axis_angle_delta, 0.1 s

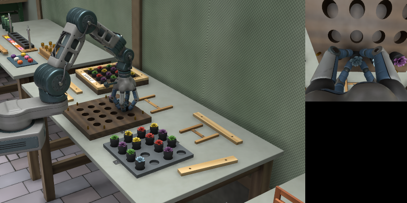R 566 165 46, 0 0 -100, 50 87 0, 33, tips 0 -26 158, 27 0 158, 0 26 157, -25 0 158. Base. Camera 88 -1547 894, 31 85 -42, 94 -34 1

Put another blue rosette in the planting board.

position: 0.0 0.0 0.0; rotation: 0.27 -0.96 0.02 0.1; gripper: 1.8; thumb: 0.0 0.7 -0.3; index: -1.2 0.0 -0.5; middle: 0.0 -0.9 -0.4; ring: 1.2 0.0 -0.5
